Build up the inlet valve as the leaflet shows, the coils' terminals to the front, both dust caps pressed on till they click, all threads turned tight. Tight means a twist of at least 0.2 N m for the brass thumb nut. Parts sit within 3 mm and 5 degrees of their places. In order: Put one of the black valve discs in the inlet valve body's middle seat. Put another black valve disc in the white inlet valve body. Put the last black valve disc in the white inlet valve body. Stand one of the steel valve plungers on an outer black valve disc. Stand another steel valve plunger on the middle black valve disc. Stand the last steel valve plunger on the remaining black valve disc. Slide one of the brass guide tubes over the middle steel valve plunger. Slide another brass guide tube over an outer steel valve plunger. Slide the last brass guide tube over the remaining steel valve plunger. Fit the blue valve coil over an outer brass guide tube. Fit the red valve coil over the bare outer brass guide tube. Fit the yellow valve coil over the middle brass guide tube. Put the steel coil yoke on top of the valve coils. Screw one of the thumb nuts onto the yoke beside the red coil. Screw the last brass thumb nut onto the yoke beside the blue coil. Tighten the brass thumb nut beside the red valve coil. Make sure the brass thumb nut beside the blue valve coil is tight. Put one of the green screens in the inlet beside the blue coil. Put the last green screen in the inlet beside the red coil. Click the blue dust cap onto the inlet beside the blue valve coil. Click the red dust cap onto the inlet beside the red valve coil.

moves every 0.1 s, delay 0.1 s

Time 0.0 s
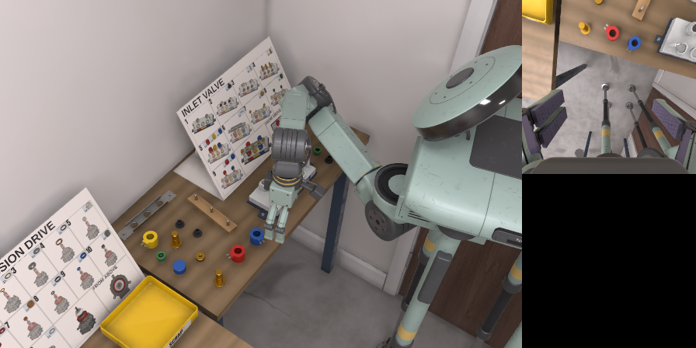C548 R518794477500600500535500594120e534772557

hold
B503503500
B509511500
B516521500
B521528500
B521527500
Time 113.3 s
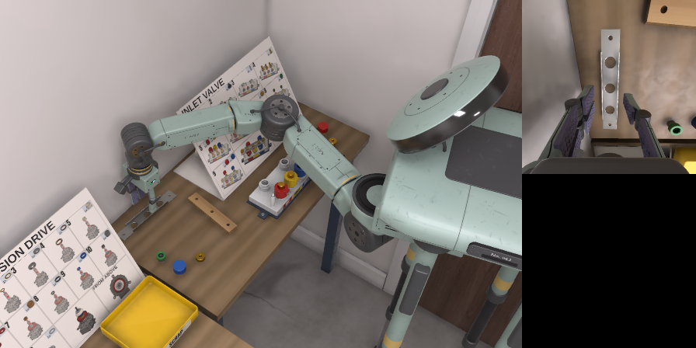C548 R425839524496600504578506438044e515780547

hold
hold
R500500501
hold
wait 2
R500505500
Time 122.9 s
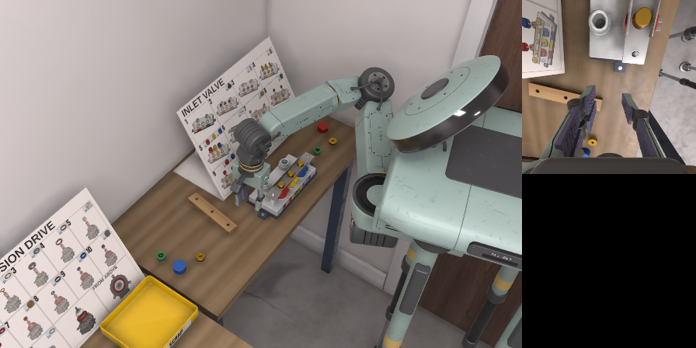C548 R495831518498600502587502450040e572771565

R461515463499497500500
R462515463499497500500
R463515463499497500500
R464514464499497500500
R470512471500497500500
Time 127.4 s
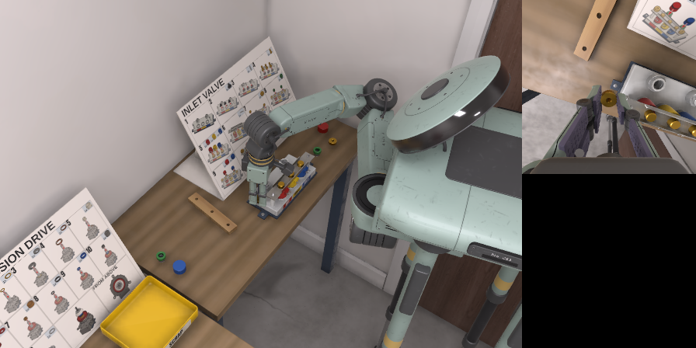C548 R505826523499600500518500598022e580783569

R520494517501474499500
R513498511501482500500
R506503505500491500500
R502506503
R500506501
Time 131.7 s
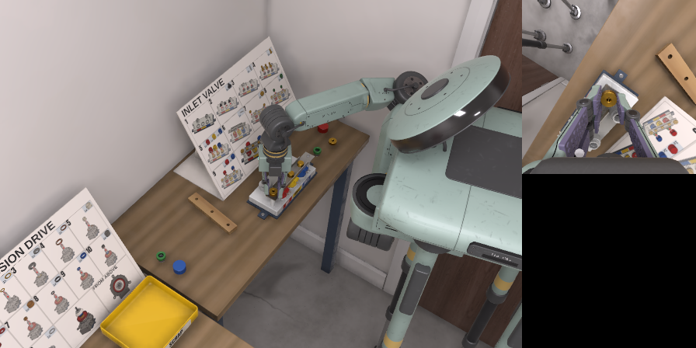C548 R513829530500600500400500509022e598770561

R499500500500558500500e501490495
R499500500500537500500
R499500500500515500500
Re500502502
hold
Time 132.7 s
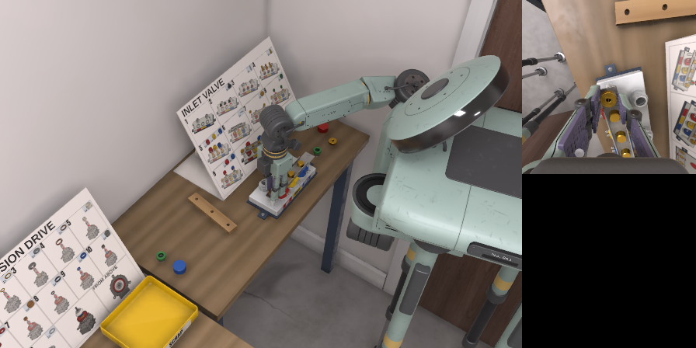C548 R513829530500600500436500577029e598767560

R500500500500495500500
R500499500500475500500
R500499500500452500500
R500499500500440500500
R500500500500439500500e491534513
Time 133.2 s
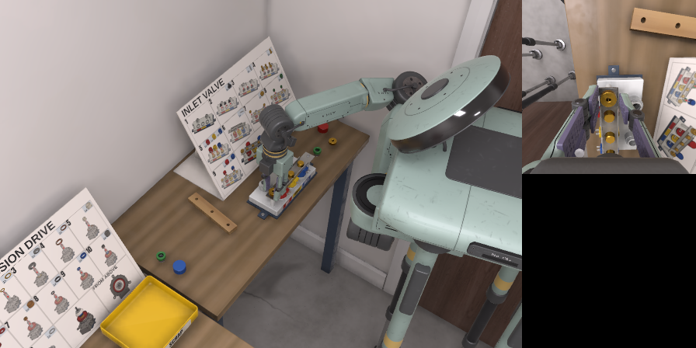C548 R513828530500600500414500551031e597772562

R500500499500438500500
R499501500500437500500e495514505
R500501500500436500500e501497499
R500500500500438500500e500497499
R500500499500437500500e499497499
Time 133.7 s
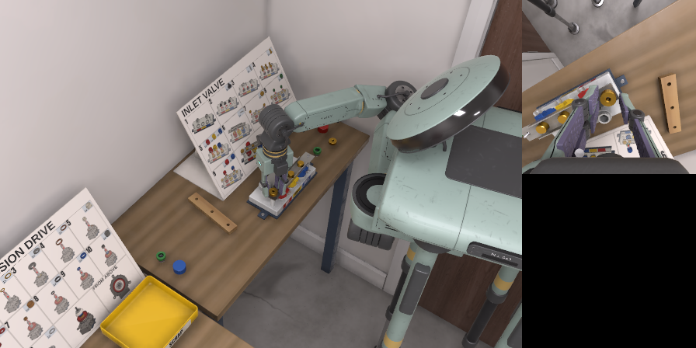C548 R513828530500600500416500446031e594782566

R500500500500437500500e499501500
R501500500500437500500e500501500
R500500500500437500500e501499500
R500500500500437500500e499502501
R500500500500437500500e501499500
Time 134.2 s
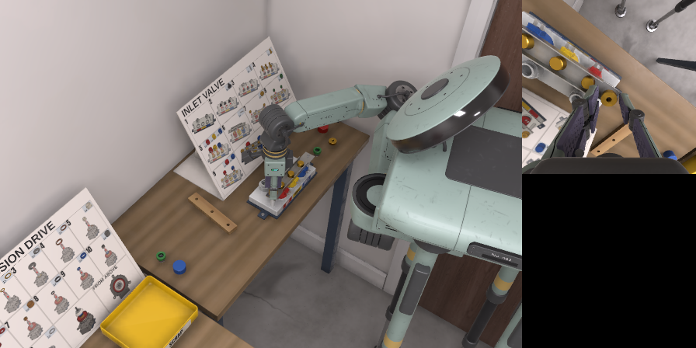C548 R513828529500600500512500401031e594782566

R500500500500438500500e500503501
R500500500500437500500e501499500
R500500500500436500500e500500500
R500500500500438500500e499500500
R500500500500437500500e501500500
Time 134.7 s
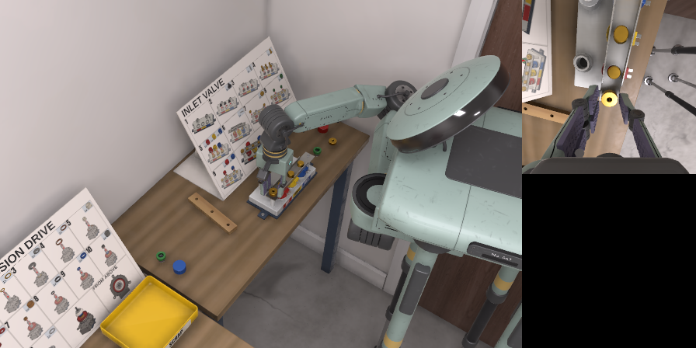C548 R513828529500600500595500468031e594782566

R500500500500437500500e501500500
R500500500500438500500e500497499
R500500500500437500500e501497499
R500500500500437500500e500502501
R500500500500438500500e499503501
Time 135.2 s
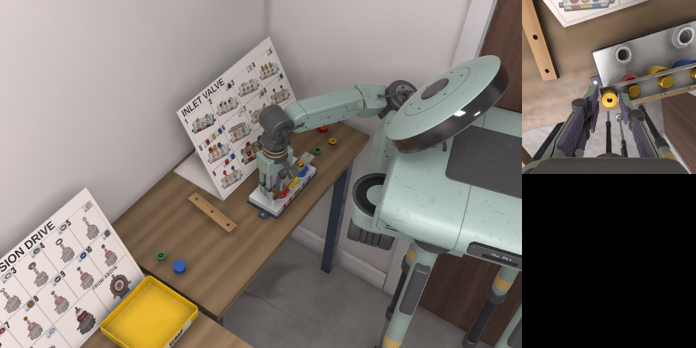C548 R513828529500600500570500571031e594782566

R500500500500438500500e498506502
R500500501500440500479
R500500500500463500500
R500500500500485500500
R500500500
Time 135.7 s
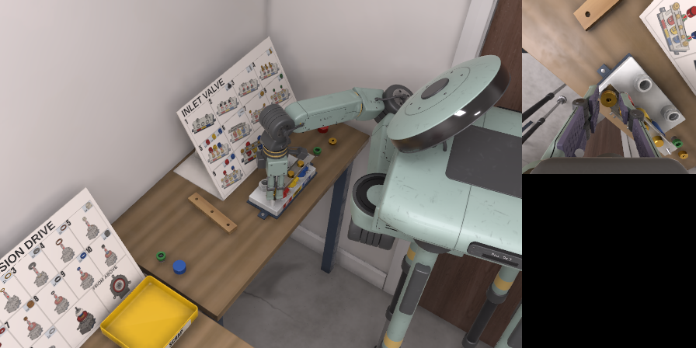C548 R513828530500600499480501598028e593787567

hold
hold
hold
hold
R500500500500504500500
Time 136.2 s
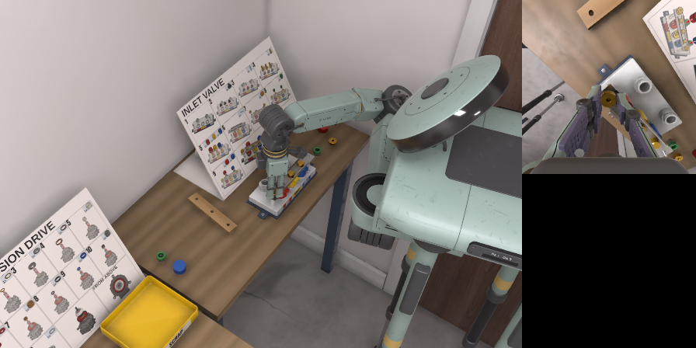C548 R513829530500600500478500597022e593788567

R500500500500525500500e504484495
R500500500500548500500
R500500499500560500500
R500500499500561500500e508467488
R500500499500562500500
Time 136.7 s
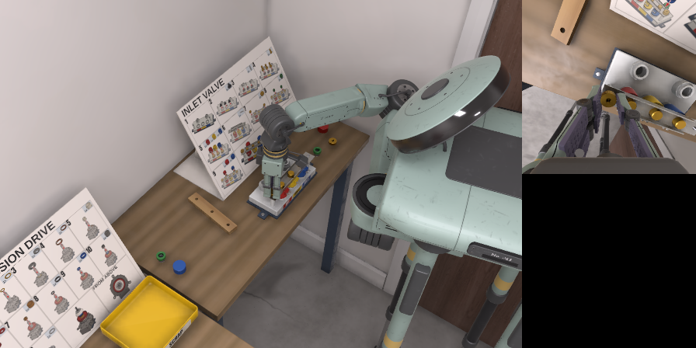C548 R513829530500600500533500595022e595779565

R500500499500562500500e504483493
R500500499500562500500e501491496
R499500499500562500500e500497499
R499500499500563500500e499501501
R499500499500562500500e500498500
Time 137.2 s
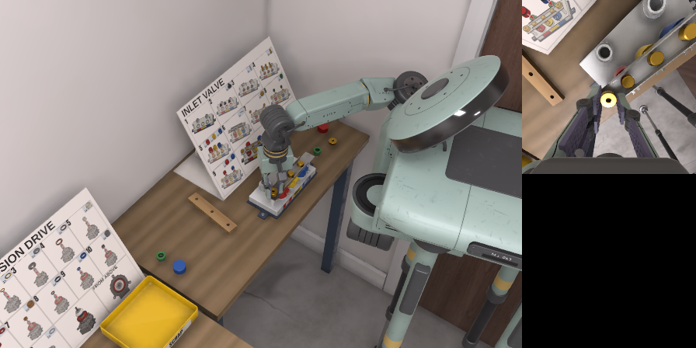C548 R513829530500600500599500512022e598770561

R499500499500563500500e499499500
R499499499500562500500e499501501
R499499500500562500500e499501501
R498499500500562501500e499502501
R498499500500563501500e499505502
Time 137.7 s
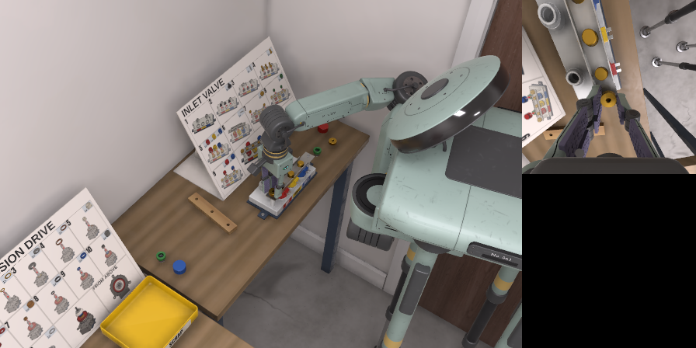C548 R513829529501600500555500416022e598770561

R498499500500563501500e500498499
R499499500500563501500e499499499
R499499500500563500500e499502501
R499499501500562500500e499501501
R499499501500562500500e500501501
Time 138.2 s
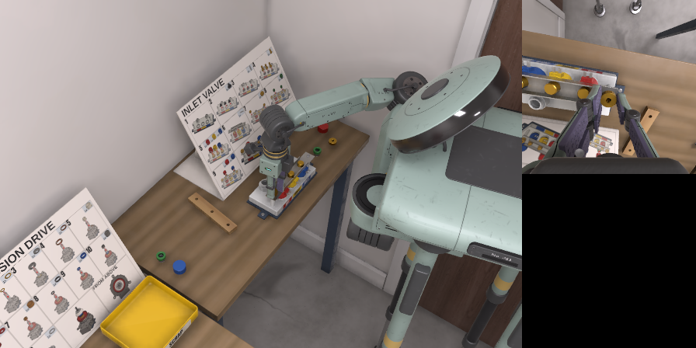C548 R513829529500600500448500415022e597770561

R499499501501563500500e500499500
R499499501501562500500e501497499
R500499501501563500500e500500500
R500499501500563500500e502492496
R500499501500563500500e502492496
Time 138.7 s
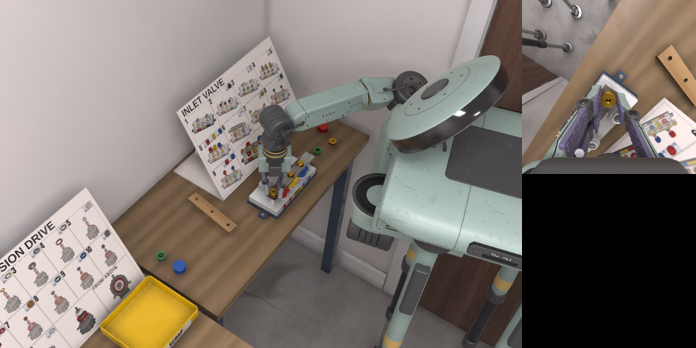C548 R513829529500600500400500509022e597770561

R500499500500559500500e502489495
R500499500500537500500
R500499500500515500500
hold
hold
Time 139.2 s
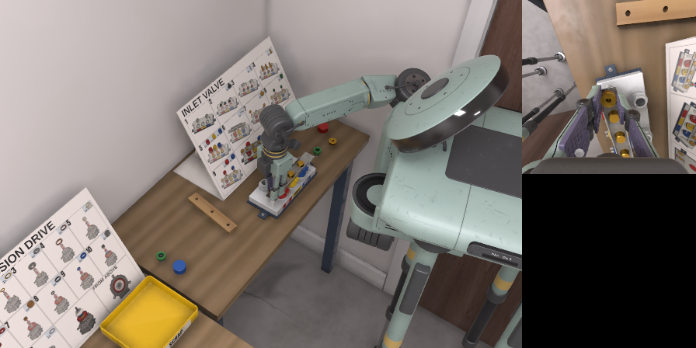C548 R513829530500600500436500577022e598766559

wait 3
R500498500
hold
hold
R500498500500500500510
R500498500500500500508
hold
hold
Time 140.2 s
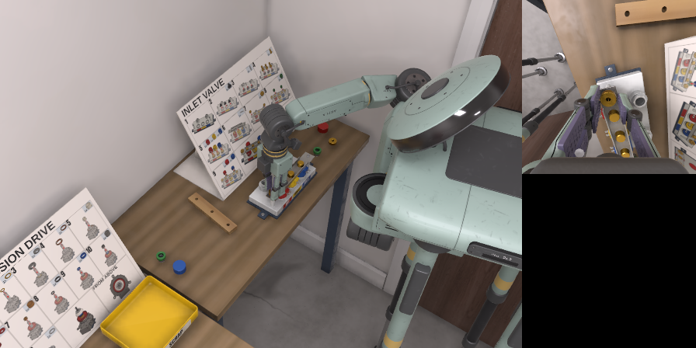C548 R513828530500600500436500577030e598766559

R500500500500487500500
R500500499500463500500e495521510
R500500499500445500500
R500500500500439500500
R500500500501437500500e490534513
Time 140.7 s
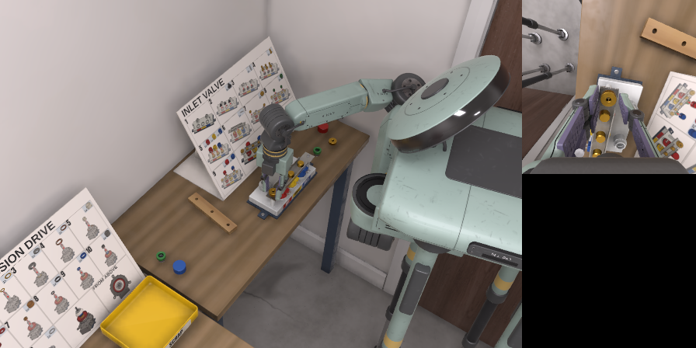C548 R513828529500600499405500531030e597773562

R500500500501438500500e493519507
R500501500500437500500e495510503
R500500500500438500500e500500500
R500500500500437500500e499503501
R500500500500438500500e499500500
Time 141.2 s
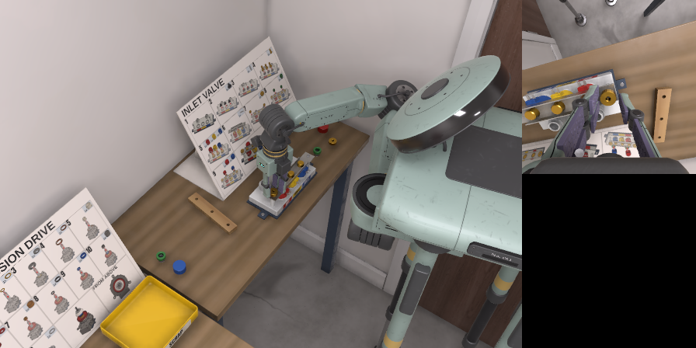C548 R513828529500600500430500428030e594782566

R500500500500437500500e500500500
R501500500500439500500e501501500
R501500500500437500500e501498499
R500500500500436500500e500497499
R500500500500438500500e499500500
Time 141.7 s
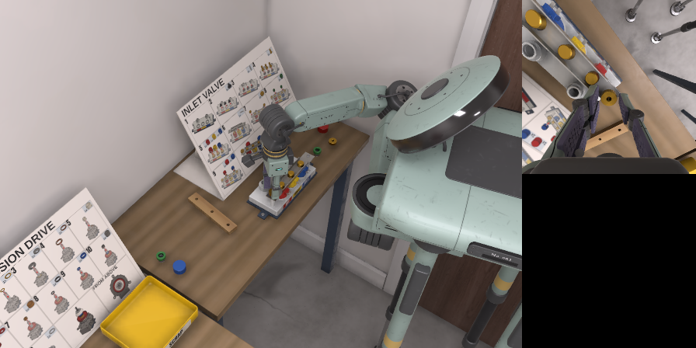C548 R513828529500600500535500406030e594782566

R500500500500438500500e500500500
R500500500500438500500e499503501
R500499500500437500500e500499500
R500500500500437500500e499503501
R500500500500437500500e500500500
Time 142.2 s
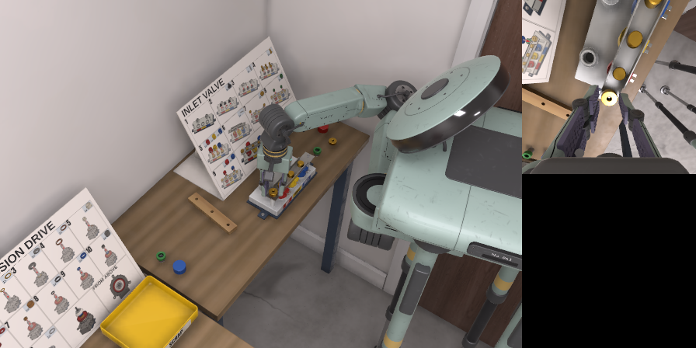C548 R513828529500600500599500490030e594782566

R500500500500438500500e500500500
R500500500500438500500e500500500
R500500500500438500500e501497499
R500500500500437500500e499503501
R500500500500438500500e499501500
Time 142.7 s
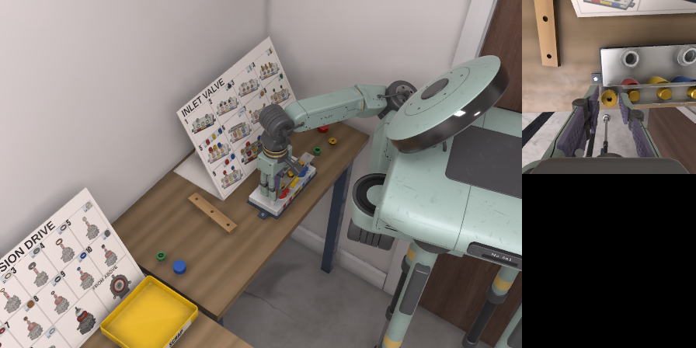C548 R513828529500600500553500585030e594782566

R500500500500437500500e497510503
R500500500500451500480
R500500500500476500500
hold
hold
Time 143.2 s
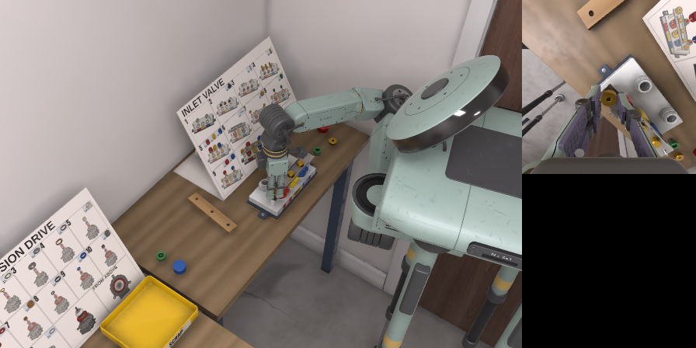C548 R513828530500600500478500598023e593787567

R500500500500500500500
hold
hold
hold
R500500500500513500500
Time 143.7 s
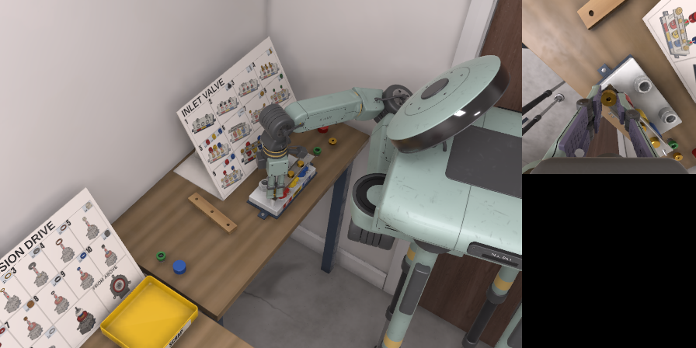C548 R513828530500600500478500597022e593787567

R500500500500537500500e506480494
R500500500500555500500
R500500500500561500500
R500500499500563500500e508466487
R500500499500562500500e507473489
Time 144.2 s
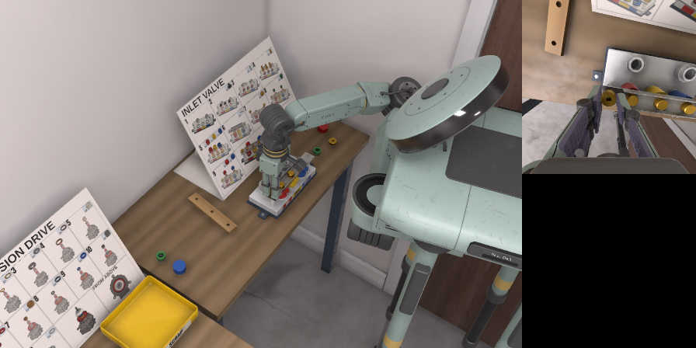C548 R513828530500600500553500585022e596777564

R500500499500563500500e503484493
R500500499500562500500e500496498
R499500499500562500500e500497499
R499500499500561500500e499499500
R499500499500562500500e497503502
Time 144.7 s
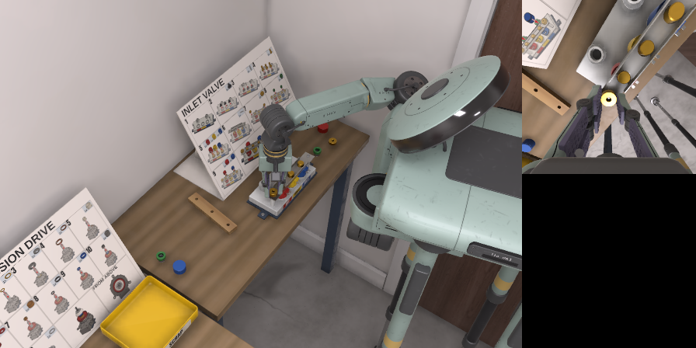C548 R513828530500600500599500489022e598770561

R499500499500562500500e500504503
R499499499500562500500e500500501
R499499499500563500500e499499500
R499499500500562501500e500499499
R499499500500562501500e500501500
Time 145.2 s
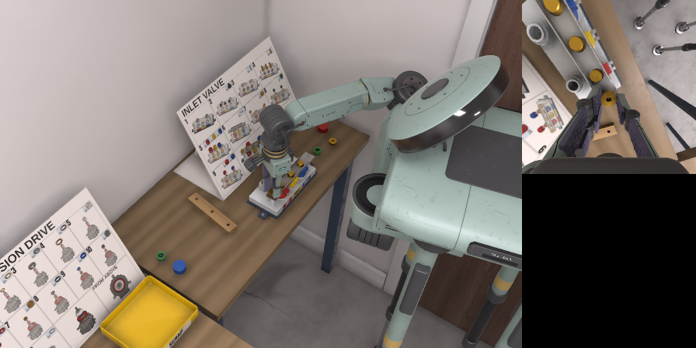C548 R513828529501600500534500406022e597770561

R499499500500562501500e500505502
R499499500500561501500e500503501
R499499500500563500500e500499500
R499499500500562500500e499499500
R499499500500562500500e500498499
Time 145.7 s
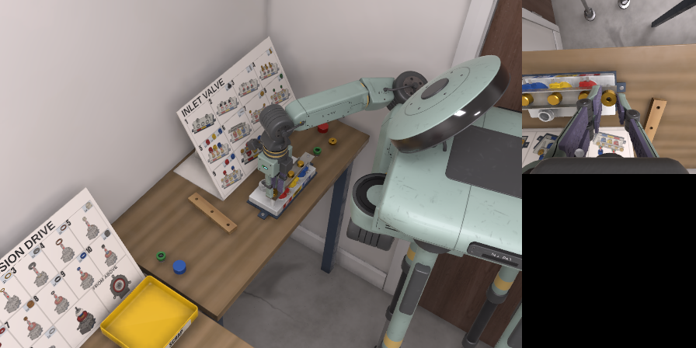C548 R513828529500600500431500428022e598770561

R499499500500563500500e500500500
R499499500500563500500e499504502
R499499500500563500500e500498499
R500499500500562500500e501498499
R500499500500563500500e502489495
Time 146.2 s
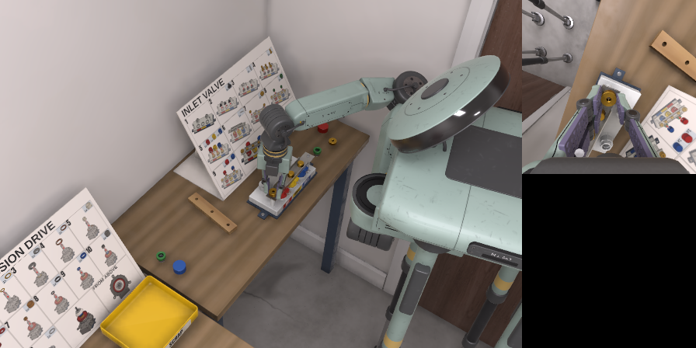C548 R513828529500600500405500531022e598770561

R500499500500549500500
R500499500500525500500
hold
hold
R500499500500500500510
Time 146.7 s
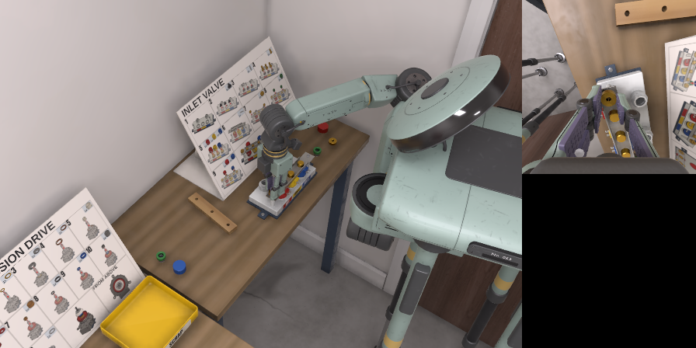C548 R513828529500600500436500577022e599765559

R500499500500500500509
hold
hold
R500500500500495500500
R500501500500475500500
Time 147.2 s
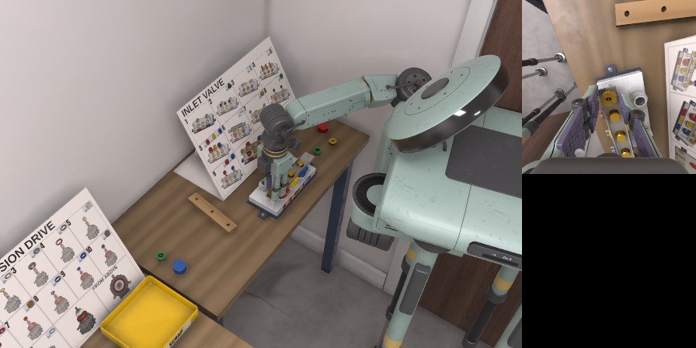C548 R513828529500600500436500577032e599765559

R500501500500453500500e492527512
R499501500500441500500
R500501500500437500500
R500501500501438500500
R500501499501437500500e494516506
